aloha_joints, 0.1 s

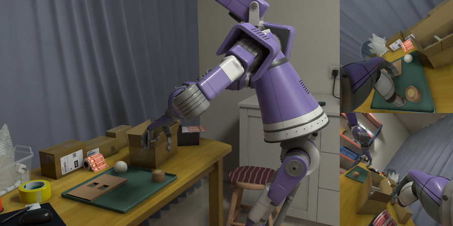R joints 29 51 -11 98 115 -56 -70, 467 -205 222, 25 52 -82, 36 74 58, 0, tips 15 42 123, 24 50 125, 6 50 125, -10 41 60. L joints 54 66 -68 134 15 -87 84, 381 258 141, -1 14 -99, -96 -29 -3, 69, tips 15 -5 125, 24 -89 126, 6 -89 125, -10 -40 66. Torso joints 483. Base. Camera -400 1697 682, 43 -87 -24, -90 -44 -3
[0.940, 1.146, -1.193, 2.338, 0.255, -1.510, 1.471, 0.71, 0.015, -0.005, 0.125, 0.024, -0.089, 0.126, 0.006, -0.089, 0.125, -0.010, -0.040, 0.066, 0.506, 0.885, -0.191, 1.702, 2.013, -0.973, -1.213, 0.00, 0.015, 0.042, 0.123, 0.024, 0.050, 0.125, 0.006, 0.050, 0.125, -0.010, 0.041, 0.060, 0.483, 0.000, 0.000, 0.000]

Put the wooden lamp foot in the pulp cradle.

[0.904, 1.134, -1.265, 2.255, 0.162, -1.435, 1.523, 0.72, 0.015, -0.005, 0.124, 0.024, -0.089, 0.126, 0.006, -0.089, 0.125, -0.010, -0.040, 0.066, 0.507, 0.885, -0.191, 1.702, 2.013, -0.973, -1.213, 0.00, 0.016, 0.044, 0.123, 0.023, 0.048, 0.124, 0.006, 0.049, 0.124, -0.010, 0.041, 0.060, 0.483, 0.000, 0.000, 0.000]
